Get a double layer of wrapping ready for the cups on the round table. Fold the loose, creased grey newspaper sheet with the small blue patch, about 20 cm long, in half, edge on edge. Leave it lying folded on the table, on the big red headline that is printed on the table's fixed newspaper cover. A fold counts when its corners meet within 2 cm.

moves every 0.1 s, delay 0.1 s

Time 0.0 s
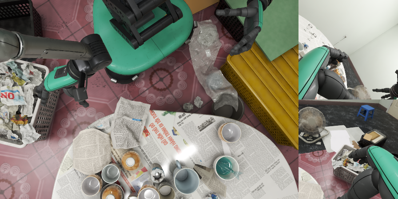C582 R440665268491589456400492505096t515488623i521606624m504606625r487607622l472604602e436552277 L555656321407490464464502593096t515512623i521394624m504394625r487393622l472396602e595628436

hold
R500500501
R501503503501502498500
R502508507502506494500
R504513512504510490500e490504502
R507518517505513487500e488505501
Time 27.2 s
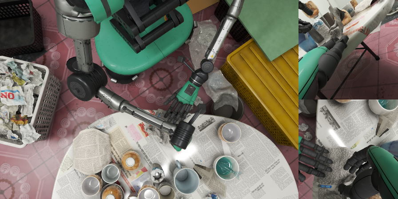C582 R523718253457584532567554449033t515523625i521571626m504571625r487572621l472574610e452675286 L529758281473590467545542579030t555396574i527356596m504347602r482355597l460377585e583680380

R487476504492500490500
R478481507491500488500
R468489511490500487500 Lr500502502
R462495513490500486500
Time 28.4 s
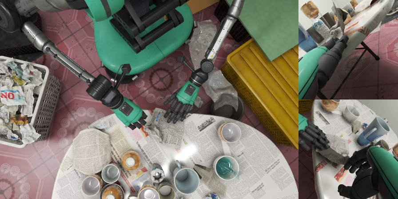C582 R486721268509599493579489439034t515523625i521571625m504571625r487572621l473574610e399656338 L529758281473590467545542579030t555396574i527356596m504347602r482356597l460377585e583681380

R482527522494501493500
R487523520495501495500
R493514513
hold
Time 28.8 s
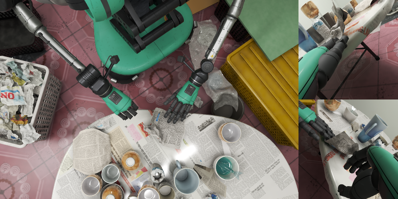C582 R480729275516598487577479440034t515523625i521571625m504571625r487572621l473574610e398651345 L529758281473590467545542579030t555396574i527356596m504347602r482355597l460377585e583680380

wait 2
R500500500
Rt509504500i500508501m500503501
Rt536521494i501528499m500516504r499509502l499503500
Rt550541480i504553487m499550498r498525502l495514498
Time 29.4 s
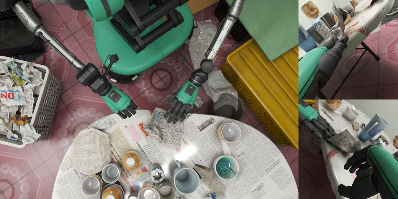C582 R480730276516598487577479440035t521525625i521576626m504573626r487572621l472574610e398650346 L529758281473590467545542579030t555396574i527356596m504347602r482355598l460377585e583681380

Rt541557464i505554478m500567485r496556489l492527493
Rt506562455i504538478m500559475r497554482l491537484 Lr501502502
Rt488543468i502518486m501528483r497543475l493533479
Rt487523482i501508492m500510491
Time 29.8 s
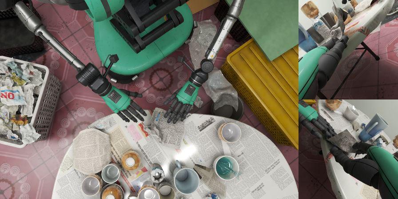C582 R480730276516598487577479440035t567591584i526636605m504645611r483631610l463608599e398650346 L529758281473590467545542579030t555396574i527356596m504347602r483355597l460377585e583680380

Rt494507495i500506494m500506493r499509491l498509491
Rt497502499i500504495m500505494r500503497l499504496 Lt502501500
Lt502501499
hold
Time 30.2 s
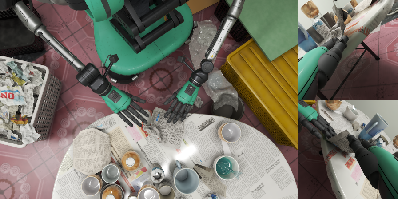C582 R480730276516598487577479440029t556604574i527643598m504653602r482645597l460623586e398650346 L529758281473590467545542579030t556396574i527356596m504347602r483355597l460377585e583680380

Lt502501499
hold
Lt501502499
Lt501502499
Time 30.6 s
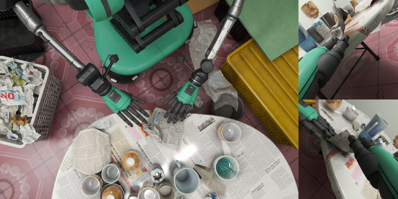C582 R480730276516598487577479440029t555604575i527643597m504653602r482645597l460623585e398650346 L529758281473590467545542579031t558397573i527356596m504347602r483355597l460377585e583680380

Lt502502499
Lt506503499
Lt508504499
Lt509505499
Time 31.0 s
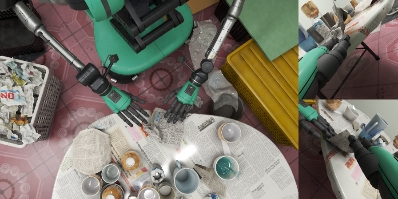C582 R480730276516598487577479440029t555604575i527643597m504653602r482645597l460623585e398650346 L529758281473590467545542579034t561400572i527356596m504347602r483355597l460377585e583680380

Lt510505499
Lt511506499
Lt511506499
L500498500t510506498
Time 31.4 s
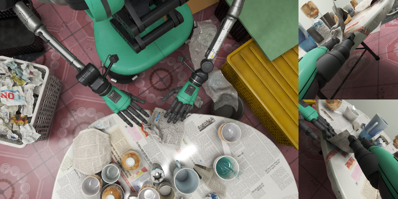C582 R480730276516598487577479440029t555604575i527643597m504653602r482645597l460623585e398650346 L529758281473590467545542579040t574407571i527356596m504347602r483355597l460377585e583680380

L500493500t509506498
L500487499t507505498r500501502
L500483499t506505499
L499483500500499500500t503503498
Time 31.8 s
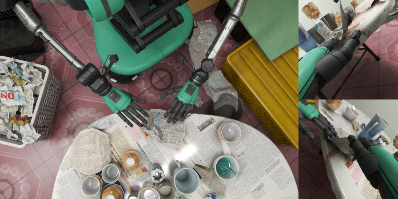C582 R480730276516598487577479440029t555604575i527643597m504653602r482645597l460623585e398650346 L529755281473590467545542579047t585414569i527356596m504347602r483356599l460377585e588677378

L494485499500495501500t501500496
L492490498500492501500t501498492
L494495499t501496490
L498498500t501497491
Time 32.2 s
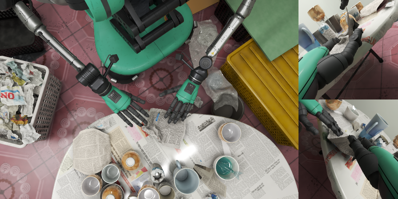C582 R480730276516598487577479440029t555604575i527643597m504653602r482645597l460623585e398650346 L527750281474590465539542582048t587414562i527356596m504347602r483357600l460377585e592673375

Lt501499495
hold
Lt502502500
L500500499500500499500
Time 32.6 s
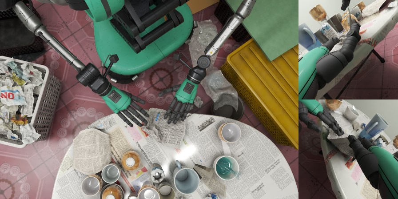C582 R480730276516598487577479440029t555604575i527643597m504653602r482645597l460623585e398650346 L527749281475590465538542582046t589412556i527356596m504347602r483357600l460377585e592673375

L499500494497499497500t502502500
L498500488494499494500
L496502482492499492500t502502499
L495503475491500491500
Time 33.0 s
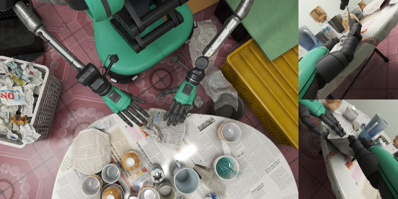C582 R480730276516598487577479440029t555604575i527643597m504653602r482645597l460623585e398650346 L526750276481589459541545580048t591414555i527356596m504347602r483357600l460377585e589675374

L494504475494500493500t502502499
L494504477497501496500t502502500
L495504482500501499500t502502500
L496506488503502502500t502502499
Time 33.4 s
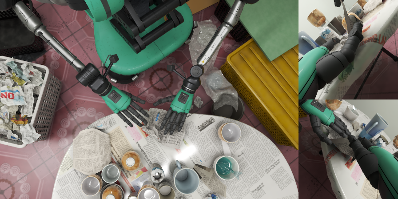C582 R480730276516598487577479440029t555604575i527643597m504653602r482645597l460623585e398650346 L524752267486588455545546577051t593417555i527356596m504347602r483357600l460377585e580679370

L497507493504501503500
L497510499505500505500t502502499
L497510502505500505500t502502500e485506503
L498509502504500504500t502503500e485506504
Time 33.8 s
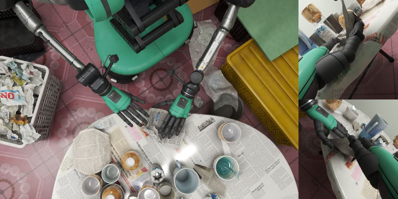C582 R480730276516598487577479440029t555604575i527643597m504653602r482645597l460623585e398650346 L523755265481590460543544579052t595419554i527356596m504347602r483357600l460377585e576679368

L499507501502500502500t502502499e486506504
L499508501501500502500
L500505501t502502498
hold
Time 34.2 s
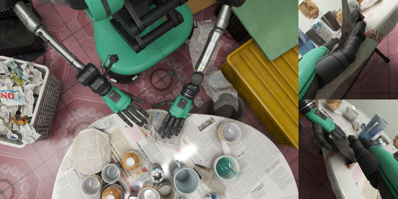C582 R480730276516598487577479440029t555604575i527643597m504653602r482645597l460623585e398650346 L522758266478590463542543580055t597421553i527356596m504347602r483356599l460377585e569683370

Lt502502499
Lt502503500
Lt502503500
Lt502503499
R496499500 Lt502503499
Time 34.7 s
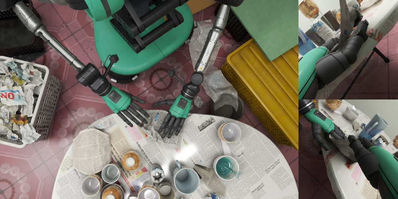C582 R480730276516598487577479440029t555604575i527643597m504653602r482645597l460623585e398650346 L522758266478590462542543580059t600425552i527356596m504347602r483356599l460377585e569683370

R490497498500502500500 Lt502503499
R482497497500504500500 Lt503504499
R476499495500505500500 Lt503504499
R473503495500506500500 Lt503504499
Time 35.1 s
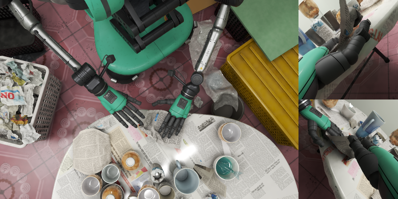C582 R475729275516598486575479437029t555604575i527643597m504653602r482645597l460623585e396647346 L522758266478590462542544580062t603429550i527356596m504347602r483356599l460377585e569683370

R472508495500507500500 Lt503504499
R475512495500507500500 Lt503504499
R479516496500506500500 Lt503504498
R485517496500505500500 Lt503503498
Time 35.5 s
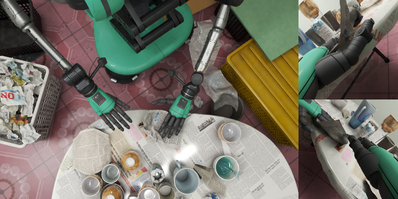C582 R464734272515598485568479430029t555604575i527643597m504653602r482645597l460623585e394643346 L522758266478590462542543580068t607434549i527356596m504347602r483356599l460377585e569683370

R491516497 Lt503503498
R496512498500502500500 Lt502503498
hold
Lt501502499
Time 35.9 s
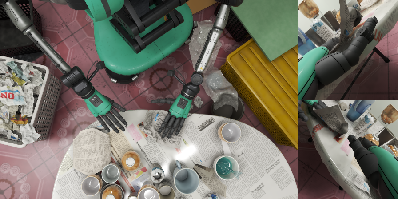C582 R461739271515598485566479428029t555604575i527643597m504653602r482645597l460623585e395645346 L522758266478590462542543580071t610437546i527356596m504347602r483356599l460377585e569683370

Lt501503499
hold
Lt501502499
Lt501508509
Lt501509509
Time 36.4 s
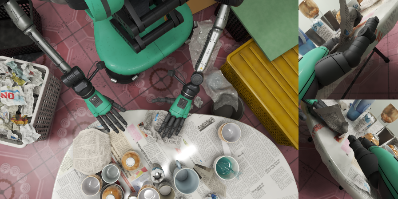C582 R461739271514598485566479428029t555604575i527643597m504653602r482645597l460623585e395645346 L522758266478590462542543580074t611440545i527356596m504347602r483356599l460377585e569683370

Lt501508509
Lt500508509
Lt499508509
Lt498508509
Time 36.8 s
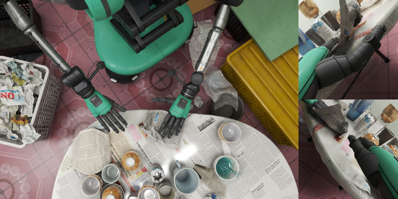C582 R461739271514598485566479428029t555604575i527643597m504653602r482645597l460623585e395645346 L522758266478590462542543580086t612452559i527356596m504347602r483356599l460377585e569683370

Lt498508509
Lt497508509
Lt497508509
Lt496508509
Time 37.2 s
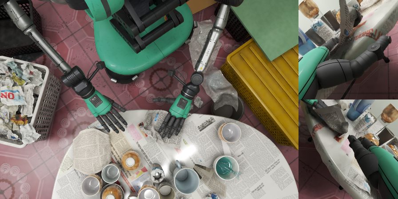C582 R461739271514598485566479428029t555604575i527643597m504653602r482645597l460623585e395645346 L522758266478590462542543580096t608462571i527356596m504347602r483356599l460377585e569683370

Lt496508509
Lt495508509
Lt495508508
Lt495508507
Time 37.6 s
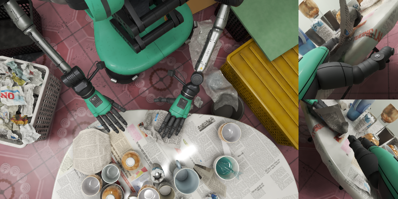C582 R461739271514598485566479428029t555604575i527643597m504653602r482645597l460623585e395645346 L522758266478590462542543580096t603472582i527356596m504347602r483356599l460377585e569683370

R503507507498498497500 Lt496510506
R507518517496494493500 Lt495510507
R510526524495491491500 Lt497506504
R512526524495491492500
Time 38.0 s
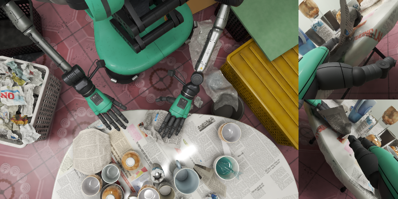C582 R463743276521596482568472432029t555604575i527643597m504653602r482645597l460623585e394644339 L522758266478590462542543580096t597483591i527356596m504347602r483356599l460377585e569683370

R515523522496493493500 Lt499501501
R518520520497494494500
R520516515498495495500
R522513509498497497500 Lt499501501
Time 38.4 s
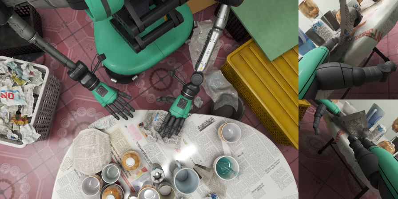C582 R470752284532592480571462441029t555604575i527643597m504653602r482645597l460623585e396651334 L522758266478590462542543580096t596485592i527356596m504347602r483356599l460377585e569683370

R523509504499499498500
R524507500
R522504496500500499500 Lt499501501
R522503493
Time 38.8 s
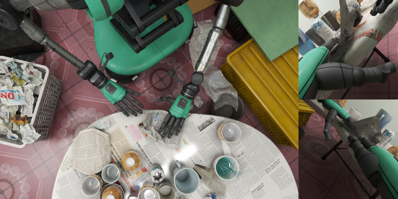C582 R479756286535591479571460442029t555604575i527643597m504653602r482645597l460623585e400658335 L522758266478590462542543580096t595486593i527356596m504347602r483356599l460377585e569683370

R519501491
R517500490 Lt499501501
R514500492
R513499492
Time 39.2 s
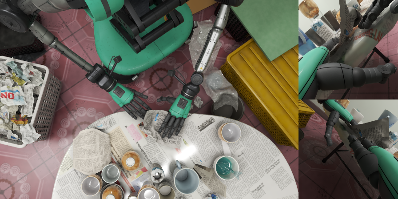C582 R487757282535591479571459442029t555604575i527643597m504653602r482645597l460623585e404663335 L522758266478590462542543580096t594487594i527356596m504347602r483356599l460377585e569683370

R511499493 Lt499501501
R509499494
R506500497
Lt499501501
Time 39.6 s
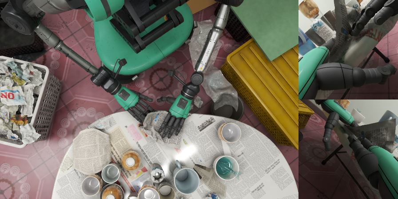C582 R491757280535591479571459442029t555604575i527643597m504653602r482645597l460623585e406665335 L522758266478590462542543580096t593488595i527356596m504347602r483356599l460377585e569683370

hold
Lt499501501
Lt499501501
R499499499499499500500 Lt499502501
R497498494499493501500
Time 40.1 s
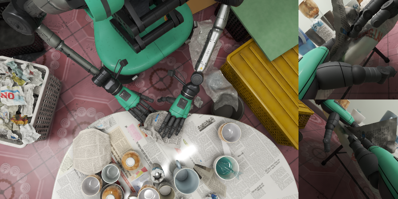C582 R491757279535591479571459443029t555604575i527643597m504653602r482645597l460623585e406665335 L522758266478590462542543580096t591490597i527356596m504347602r483356599l460377585e569683370

R495497490499488502500 Lt499502500
R493495486500485502500
R492495487500487501500 Lt499500500
R493494486500492500500 Lt499498501
